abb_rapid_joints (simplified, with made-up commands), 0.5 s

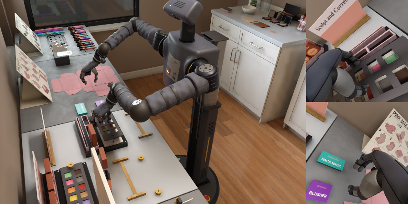R joints 105 87 -118 122 53 -55 58, 471 -400 162, 0 0 -100, 98 -18 0, 42, tips 15 18 124, 23 75 126, 6 75 126, -10 41 66, -21 39 59. L joints 77 5 -102 97 38 -84 100, 491 -82 80, -1 1 -100, -100 0 1, 53, tips 15 -12 124, 24 -80 125, 6 -80 125, -10 -42 56, -22 -42 51. Torso joints 720. Base. Camera 726 1104 1019, -34 -75 -56, -91 41 1
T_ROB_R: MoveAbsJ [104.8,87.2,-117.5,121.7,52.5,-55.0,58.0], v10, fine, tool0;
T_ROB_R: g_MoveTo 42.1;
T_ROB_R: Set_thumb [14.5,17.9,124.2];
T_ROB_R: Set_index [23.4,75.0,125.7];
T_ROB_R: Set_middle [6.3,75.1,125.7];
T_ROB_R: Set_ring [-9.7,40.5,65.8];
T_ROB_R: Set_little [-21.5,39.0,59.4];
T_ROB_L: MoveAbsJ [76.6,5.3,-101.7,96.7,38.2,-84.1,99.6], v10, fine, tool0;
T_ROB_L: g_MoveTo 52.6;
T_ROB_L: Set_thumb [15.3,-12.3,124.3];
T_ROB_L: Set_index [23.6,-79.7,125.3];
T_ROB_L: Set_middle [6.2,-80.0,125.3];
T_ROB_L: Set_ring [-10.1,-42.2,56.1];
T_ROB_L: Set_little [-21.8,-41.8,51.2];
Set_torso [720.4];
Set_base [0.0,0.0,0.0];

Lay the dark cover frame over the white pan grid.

T_ROB_R: Set_thumb [14.6,17.7,124.2];
T_ROB_R: Set_index [23.4,75.5,125.6];
T_ROB_R: Set_ring [-9.7,40.6,65.9];
T_ROB_R: Set_little [-21.3,38.9,59.4];
T_ROB_L: MoveAbsJ [76.4,5.7,-102.0,96.7,37.9,-83.2,100.0], v10, fine, tool0;
T_ROB_L: g_MoveTo 37.6;
T_ROB_L: Set_thumb [16.2,-27.7,122.3];
T_ROB_L: Set_index [22.8,-70.7,124.4];
T_ROB_L: Set_middle [6.1,-73.0,124.0];
T_ROB_L: Set_ring [-10.5,-41.8,56.6];
T_ROB_L: Set_little [-21.2,-40.9,51.9];
